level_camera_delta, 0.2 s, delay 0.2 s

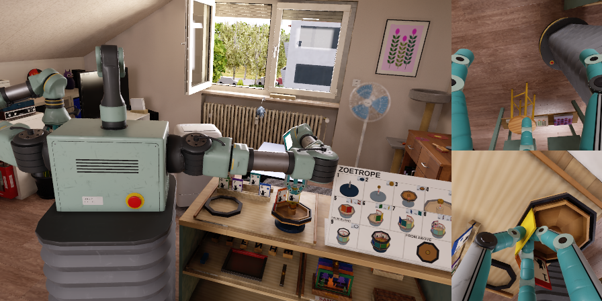R 312 578 1149, 2 100 3, -24 3 -97, 0, tips 0 -9 146, 6 4 146, -6 5 146. L -592 426 1112, 0 100 0, 100 0 10, 142, tips 0 82 147, 71 -41 147, -71 -41 147. Base. Camera 1588, 2 34 94, 100 -6 0

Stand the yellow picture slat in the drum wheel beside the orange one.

R478500501501462499501t500514493i485490490m515491490 L500500500 B500500500
